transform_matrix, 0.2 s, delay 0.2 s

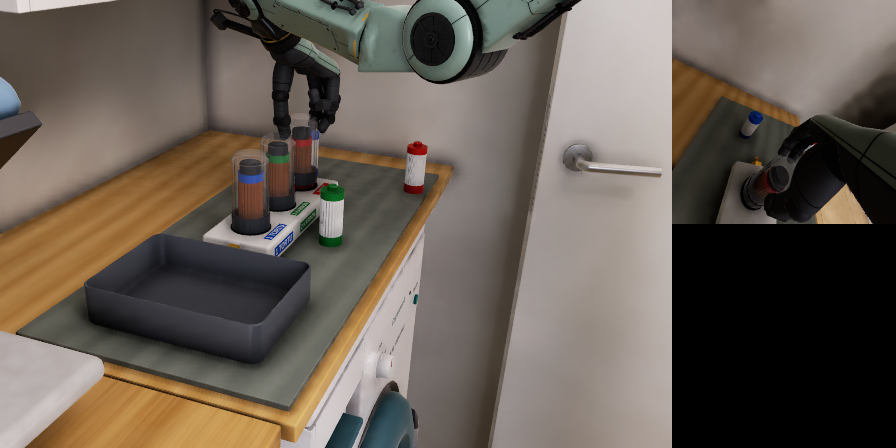R 741 -129 157, 0 0 -100, 0 -100 0, 59, tips 20 17 149, 30 95 150, 8 96 150, -13 49 79. Camera -35 692 474, 59 -70 -41, -75 -66 4
matrix: 1.000 -0.003 0.000 0.741 -0.003 -1.000 -0.002 -0.129 0.000 0.002 -1.000 0.157; gripper: 0.059; thumb: 0.020 0.017 0.149; index: 0.030 0.095 0.150; middle: 0.008 0.096 0.150; ring: -0.013 0.049 0.079

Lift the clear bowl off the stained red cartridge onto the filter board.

matrix: 1.000 -0.002 -0.001 0.741 -0.002 -1.000 -0.002 -0.129 -0.001 0.002 -1.000 0.157; gripper: 0.051; thumb: 0.019 0.018 0.149; index: 0.030 0.086 0.150; middle: 0.008 0.087 0.150
